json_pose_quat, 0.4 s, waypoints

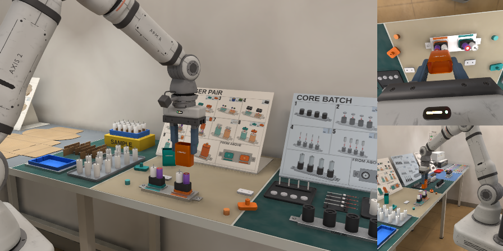R 567 -38 943, 1 0 -100, -29 96 -1, 49. Base. Camera -61 -696 1208, 68 70 -21, 72 -70 0
{"arm": {"position": [0.567, -0.038, 0.943], "rotation": [0.004, -0.148, 0.989, -0.003], "gripper": 0.049}, "base": [0.000, 0.000, 0.000]}

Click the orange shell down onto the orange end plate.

{"arm": {"position": [0.562, -0.037, 0.939], "rotation": [-0.001, -0.155, 0.988, -0.001], "gripper": 0.043}}
